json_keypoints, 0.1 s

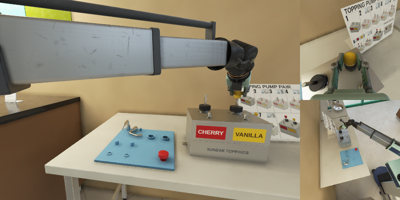R 782 678 1023, 36 72 -59, 89 -45 -1, 35. Base. Camera 507 38 1100, -16 97 -19, 99 16 1
{"arm": {"points": [738.2, 591.0, 1093.9, 757.3, 690.2, 1023.5, 806.4, 665.1, 1023.1]}, "base": [0.0, 0.0, 0.000]}

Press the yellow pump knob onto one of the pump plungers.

{"arm": {"points": [738.9, 592.5, 1084.8, 773.4, 683.1, 1013.4, 791.2, 674.0, 1013.2]}}
